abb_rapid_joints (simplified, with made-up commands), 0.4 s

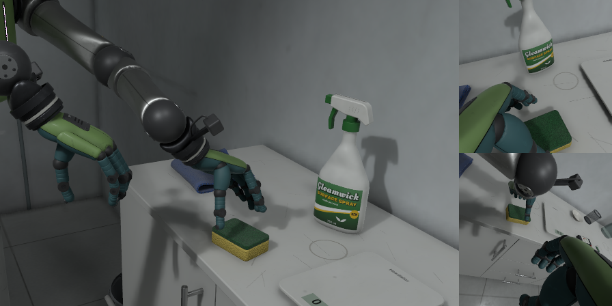R joints 39 73 -39 122 66 -63 22, 483 -300 158, 1 0 -100, 93 37 1, 50, tips 15 14 124, 21 79 125, 4 79 125, -12 80 122, -28 82 109. L joints 67 -18 -75 40 16 -83 123, 691 -127 70, 34 -22 -91, -56 -83 -1, 92, tips 15 7 124, 21 -97 127, 4 -101 125, -13 -102 122, -28 -101 104. Camera 814 -957 497, -17 92 -35, 98 20 5
T_ROB_R: MoveAbsJ [38.7,73.1,-39.0,121.9,65.7,-62.7,22.2], v10, fine, tool0;
T_ROB_R: g_MoveTo 50.4;
T_ROB_R: Set_thumb [15.0,13.8,124.4];
T_ROB_R: Set_index [20.9,79.2,125.5];
T_ROB_R: Set_middle [4.0,79.2,125.3];
T_ROB_R: Set_ring [-12.3,79.7,121.8];
T_ROB_R: Set_little [-27.7,82.0,109.0];
T_ROB_L: MoveAbsJ [67.3,-17.9,-74.7,39.7,15.7,-82.9,123.3], v10, fine, tool0;
T_ROB_L: g_MoveTo 91.5;
T_ROB_L: Set_thumb [14.7,7.4,124.4];
T_ROB_L: Set_index [20.9,-97.1,126.8];
T_ROB_L: Set_middle [4.2,-101.1,125.5];
T_ROB_L: Set_ring [-12.6,-101.8,121.8];
T_ROB_L: Set_little [-28.3,-101.1,104.1];

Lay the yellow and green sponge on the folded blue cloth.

T_ROB_R: g_MoveTo 50.6;
T_ROB_R: Set_thumb [15.1,14.0,124.2];
T_ROB_R: Set_index [21.0,79.2,125.5];
T_ROB_R: Set_middle [4.0,79.8,125.7];
T_ROB_R: Set_ring [-12.5,79.3,121.5];
T_ROB_R: Set_little [-27.6,81.6,108.8];
T_ROB_L: MoveAbsJ [67.5,-19.7,-80.9,34.0,20.2,-78.4,126.3], v80, fine, tool0;
T_ROB_L: g_MoveTo 83.7;
T_ROB_L: Set_thumb [14.8,3.4,124.4];
T_ROB_L: Set_index [20.9,-99.1,125.8];
T_ROB_L: Set_middle [4.2,-96.1,125.5];
T_ROB_L: Set_ring [-12.6,-96.8,121.8];
T_ROB_L: Set_little [-28.3,-99.1,105.1];
